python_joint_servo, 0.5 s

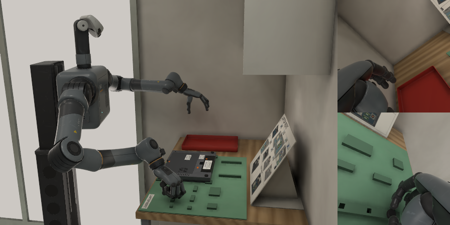R joints -1 62 -46 127 1 -80 98, 430 -277 15, 0 1 -100, 82 -57 -1, 3, tips 17 31 108, 25 58 109, 6 44 71, -13 40 63. L joints -1 77 -6 119 45 -52 39, 573 400 215, 18 6 -98, -98 1 -18, 85, tips 17 4 124, 28 -97 125, 6 -98 125, -17 -97 121. Torso joints 684. Base. Camera 453 -1560 666, -2 97 -23, 100 2 -3
right.servo_j([-0.009, 1.084, -0.797, 2.220, 0.026, -1.388, 1.714])
right.gripper.move(0.003)
right.move_thumb(0.017, 0.031, 0.108)
right.move_index(0.025, 0.058, 0.109)
right.move_middle(0.006, 0.044, 0.071)
right.move_ring(-0.013, 0.040, 0.063)
left.servo_j([-0.009, 1.350, -0.109, 2.084, 0.782, -0.909, 0.684])
left.gripper.move(0.085)
left.move_thumb(0.017, 0.004, 0.124)
left.move_index(0.028, -0.097, 0.125)
left.move_middle(0.006, -0.098, 0.125)
left.move_ring(-0.017, -0.097, 0.121)
torso.move(0.684)
base.move(0.000, 0.000, 0.000)

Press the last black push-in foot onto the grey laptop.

right.servo_j([-0.007, 1.094, -0.783, 2.252, 0.042, -1.412, 1.703])
right.gripper.move(0.000)
right.move_thumb(0.018, 0.037, 0.105)
right.move_index(0.025, 0.052, 0.106)
right.move_middle(0.006, 0.044, 0.065)
right.move_ring(-0.013, 0.041, 0.058)
left.servo_j([-0.010, 1.350, -0.108, 2.085, 0.782, -0.909, 0.684])
left.move_index(0.028, -0.098, 0.125)
left.move_ring(-0.018, -0.098, 0.121)
